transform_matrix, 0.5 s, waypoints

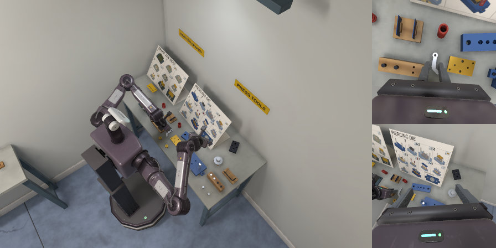R 437 -313 1208, 65 20 -73, 29 -96 -1, 110. L 438 16 921, 34 -2 -94, -7 -100 0, 22. Base. Camera -188 -745 2591, 38 35 -85, 69 -72 1
right matrix: 0.702 0.291 0.651 0.437 0.210 -0.957 0.201 -0.313 0.681 -0.005 -0.732 1.208; gripper: 0.110
left matrix: 0.939 -0.065 0.338 0.438 -0.063 -0.998 -0.019 0.016 0.339 -0.003 -0.941 0.921; gripper: 0.022
base: 0.000 0.000 0.000

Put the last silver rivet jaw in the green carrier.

right matrix: 0.701 0.291 0.651 0.437 0.211 -0.957 0.200 -0.312 0.681 -0.003 -0.733 1.208
left matrix: 0.939 -0.067 0.338 0.437 -0.062 -0.998 -0.023 0.014 0.339 0.001 -0.941 0.890
